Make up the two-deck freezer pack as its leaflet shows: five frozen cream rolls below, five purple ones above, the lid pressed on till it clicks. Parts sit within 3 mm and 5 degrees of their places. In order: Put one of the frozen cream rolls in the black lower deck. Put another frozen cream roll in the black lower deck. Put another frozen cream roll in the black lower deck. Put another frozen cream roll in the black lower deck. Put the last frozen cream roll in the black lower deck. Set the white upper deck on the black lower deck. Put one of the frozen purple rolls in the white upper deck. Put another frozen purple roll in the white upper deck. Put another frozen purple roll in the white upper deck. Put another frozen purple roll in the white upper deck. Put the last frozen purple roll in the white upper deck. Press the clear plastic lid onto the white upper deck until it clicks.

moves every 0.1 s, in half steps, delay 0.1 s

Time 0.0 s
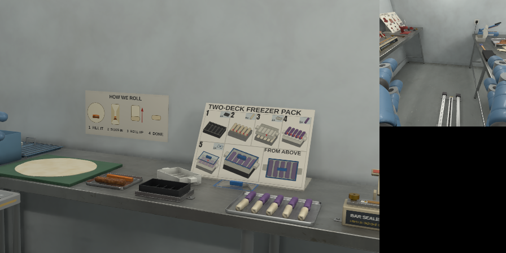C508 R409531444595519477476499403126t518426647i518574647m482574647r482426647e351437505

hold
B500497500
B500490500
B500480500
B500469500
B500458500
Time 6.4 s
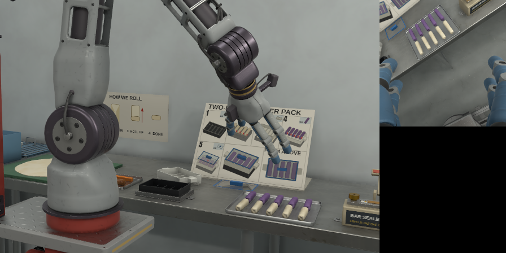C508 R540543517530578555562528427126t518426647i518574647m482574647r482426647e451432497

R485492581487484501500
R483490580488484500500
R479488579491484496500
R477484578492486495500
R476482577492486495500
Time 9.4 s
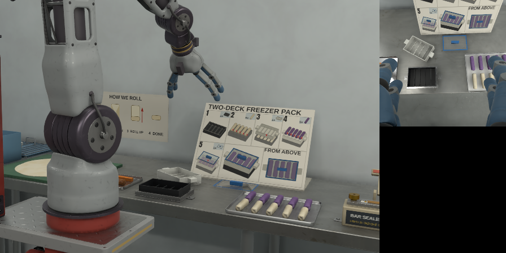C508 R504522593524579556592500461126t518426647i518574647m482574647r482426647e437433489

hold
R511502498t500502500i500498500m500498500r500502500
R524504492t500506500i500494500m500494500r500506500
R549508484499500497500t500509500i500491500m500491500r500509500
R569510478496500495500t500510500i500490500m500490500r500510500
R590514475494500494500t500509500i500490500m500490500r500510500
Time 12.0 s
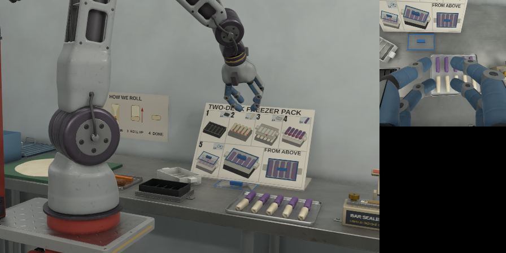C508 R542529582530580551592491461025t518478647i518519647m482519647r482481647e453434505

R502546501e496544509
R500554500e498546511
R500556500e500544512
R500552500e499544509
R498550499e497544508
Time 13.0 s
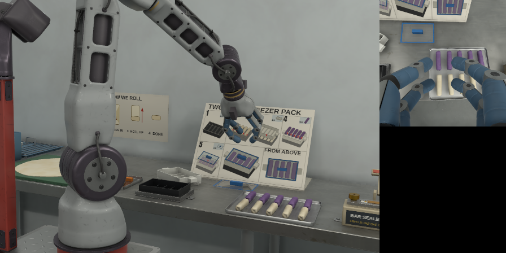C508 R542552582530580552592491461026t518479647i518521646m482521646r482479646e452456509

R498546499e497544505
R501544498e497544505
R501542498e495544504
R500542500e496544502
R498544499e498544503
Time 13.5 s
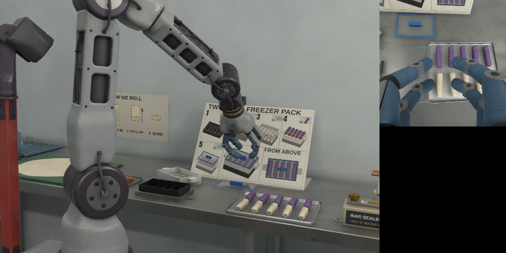C508 R542563582530580552592491461026t518479647i518521646m482521646r482479646e451467511

R500544500e498544503
R499546497e498544503
R500546500e499544502
R498546499e499544502
R500544500e497544501
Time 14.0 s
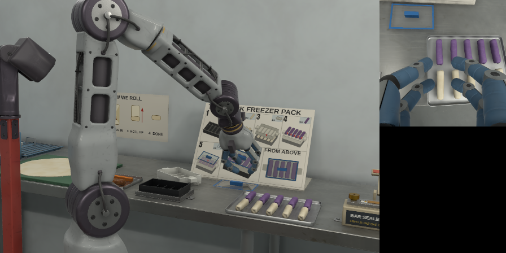C508 R542575582530580552591491461026t518479647i518521646m482521646r482479646e450478511

R498544499e497544501
R500542500e498544499
R500540500e498544499
R500536500e497544498
R500528500e493540496
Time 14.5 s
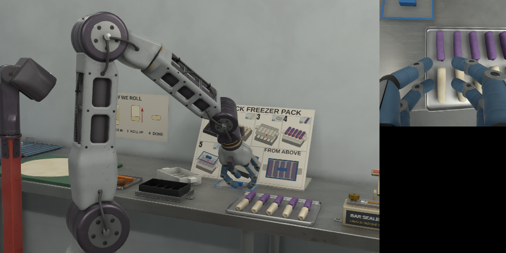C508 R542586582530580552592491461026t518479647i518521646m482521646r482479646e450489511

R500516500e495526497
hold
hold
R500502500
hold
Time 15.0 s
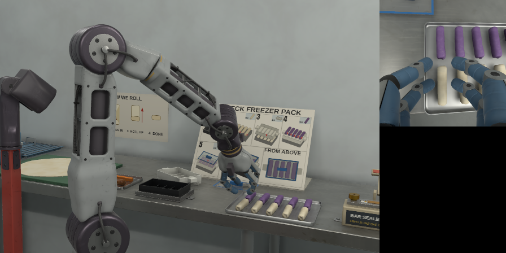C508 R542589582530580552592491461026t518479647i518521646m482521646r482479646e449494511

hold
R501512498498500499500
R499524497498502499500
R498538499
R498544499498502499500
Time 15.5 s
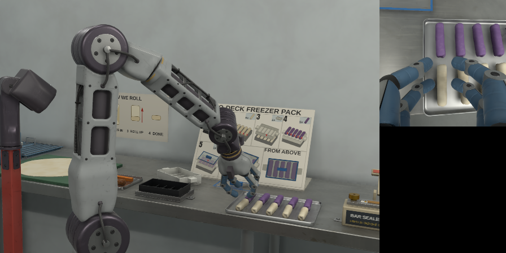C508 R542593581531580551591490460026t518479647i518521646m482521646r482479646e450494511

R500540500498502499500
R500526500
hold
R500504500
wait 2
R501502498502500501500t500504500i500497500m500497500r500502500
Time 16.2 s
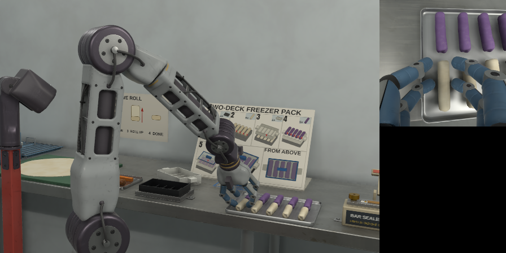C508 R542599582532581550591489459026t518479647i518521646m482521646r482480646e454495513

R501502498502500504500t500505500i500495500m500495500r500504500
R501502498502500504500t500505500
Rt500505500i500495500m500495500r500504501
Rm500499500r500504501
Rt500501499i500498499m500497499r500502499
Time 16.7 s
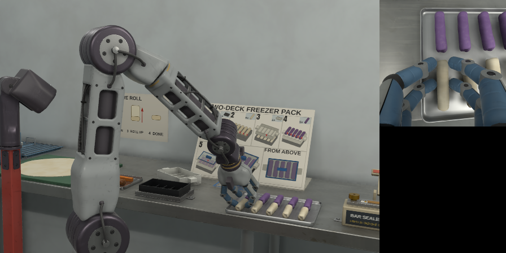C508 R542599581530581551591492459015t518485647i518516647m482517647r482483646e454495513

Rr500501499
R502500501
R500492500
R500480500
R492458504
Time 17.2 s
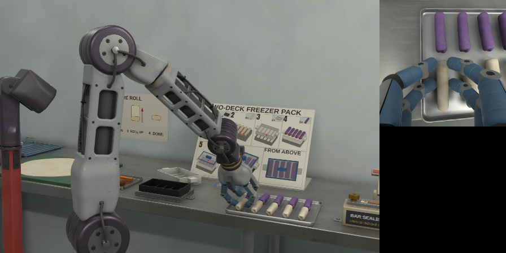C508 R542598581530581551591492459012t518486646i518514646m482516647r482483646e454495513

R481446511501500503500
R450448525
R423464541501498506500
R402480551502498508500
R397494555503498509500
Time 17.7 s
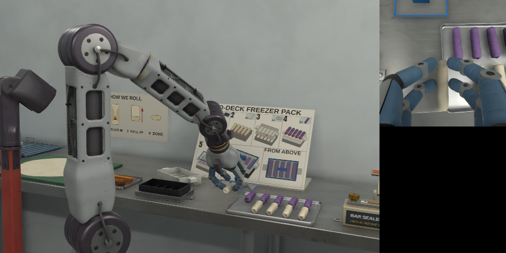C508 R530588587528581552591494460012t518486646i518514646m482516646r482483646e444495508

R394500555503498509500
R395500558503498509500
R395500558503498509500
R393500557503498509500
R394500555503498509500
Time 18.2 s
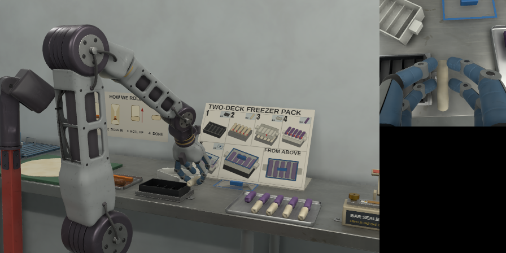C508 R504587601522582553592502460012t518486646i518514646m482516646r482483646e440495500

R394500555503498509500
R397500555503496509500
R404500552503496509500
R419502543503498507500
R436504535
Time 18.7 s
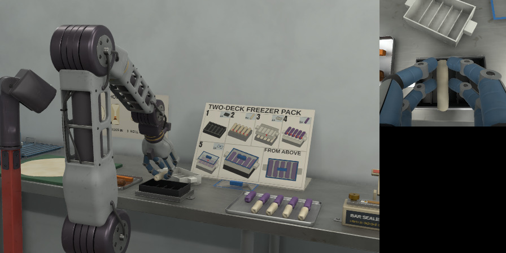C508 R479587614515582556592509462012t518486646i518514646m482516646r482483646e444495497

R460508521
R478512512
R492510504
hold
hold
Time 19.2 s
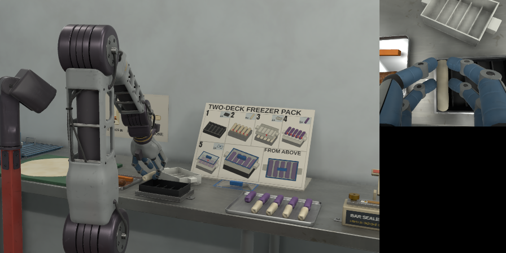C508 R472589618515582556592510462012t518486646i518514646m482516646r482483646e447495500

hold
hold
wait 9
R499510497
R501518496
R502514497
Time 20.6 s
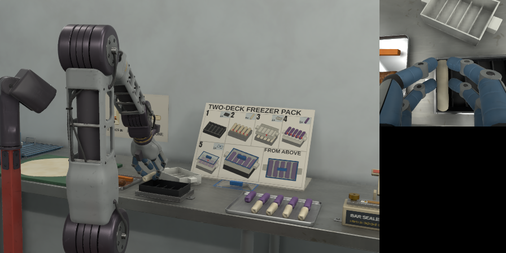C508 R472590618514582556592510462012t518486646i518514646m482516646r482483646e447495501

hold
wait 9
R500502500
Rt500498501i500503501m500501500r500499500
Rt500495501i500506501m500504500r500497500
Rt500494501i500507501m500505500r500497500
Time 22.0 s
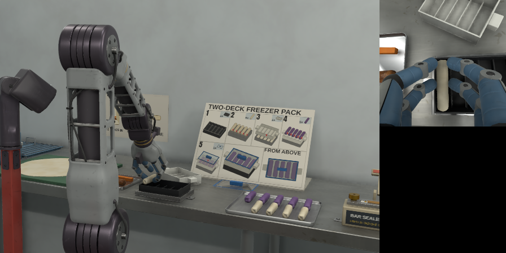C508 R472592618514582556592510462013t518485646i518514646m482516646r482482646e447495501

hold
R501498498
R505490496
R514480493
R542478480
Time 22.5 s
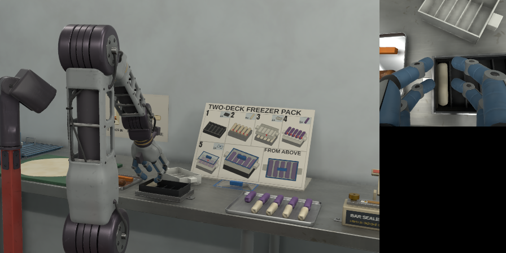C508 R472591617514582556592510462025t518479647i518521647m482521647r482480646e447495501

R569482464499500497500
R591490452499500494500
R601496449498500492500
R607500446497502491500
R607502446495502489500
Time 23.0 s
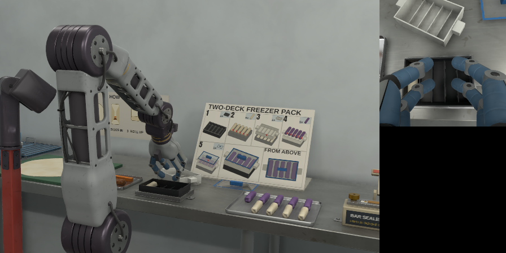C508 R487587610516581556592508462026t518479647i518521647m482521647r482480646e442496497

R608502444495502489500
R608502444495500489500
R608500444495500489500
R607500446495502489500
R607502446497502491500
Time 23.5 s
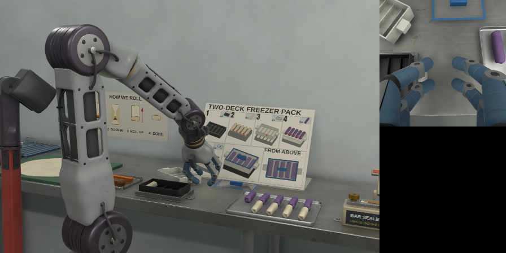C508 R516587595523581553593499462026t518479647i518521647m482521647r482480646e441495503

R604502447497502491500
R602504447497502491500
R594504452497500491500
R580510459496500492500
R561514468
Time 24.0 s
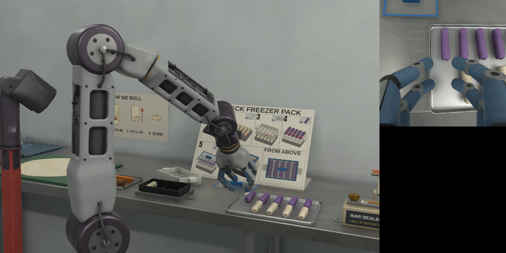C508 R542588582529581552592492462026t518479647i518521647m482521647r482480646e449494511

R538518482499502497500
R520518492
R507512497
hold
hold
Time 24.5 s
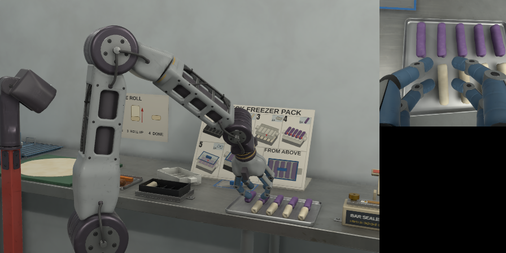C508 R551591577531580551592489461026t518479647i518521647m482521647r482480646e456495514

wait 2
R501508498498498499500
R503518499498496499500
R502528501500496500500
R502534501501496498500
R500528500
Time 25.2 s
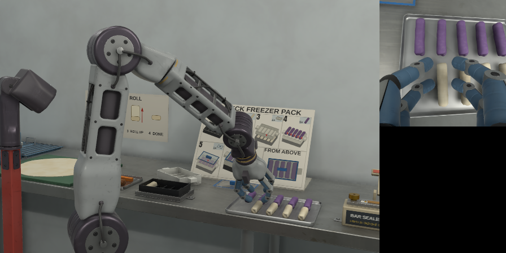C508 R552595577530581551592489463026t518479647i518521647m482521647r482480646e458495514

R500520500
hold
R500504500
hold
hold
R501502498501500503500t500504500i500496500m500497500r500503500
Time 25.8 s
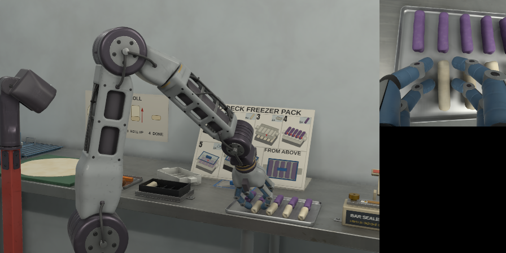C508 R552599577531580551592488464026t518479647i518521647m482521647r482480646e460495515

Rt500506500i500495500m500495500r500504500
R503502499502500504500i500495500
R502502501t500504500i500495500m500495500r500504501
Rm500499500r500501501
R500502500t500502499i500498499m500497499r500502500
